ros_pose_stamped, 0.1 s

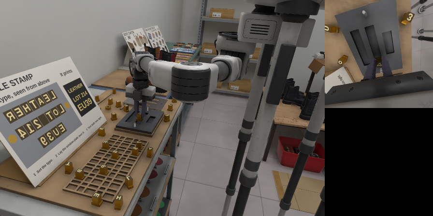R 568 67 71, 0 0 -100, -100 0 0, 17. Base. Camera 268 891 502, 22 -88 -42, -96 -27 6
pose: {position: {x: 0.5677, y: 0.0672, z: 0.0708}, orientation: {x: 0.706, y: -0.708, z: 0.002, w: 0.001}}
gripper: {position: 0.0172}
base: {forward: 0.0000, left: 0.0000, turn_left: 0.000}

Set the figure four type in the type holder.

pose: {position: {x: 0.5670, y: 0.0689, z: 0.0695}, orientation: {x: 0.707, y: -0.707, z: 0.001, w: 0.001}}
gripper: {position: 0.0000}
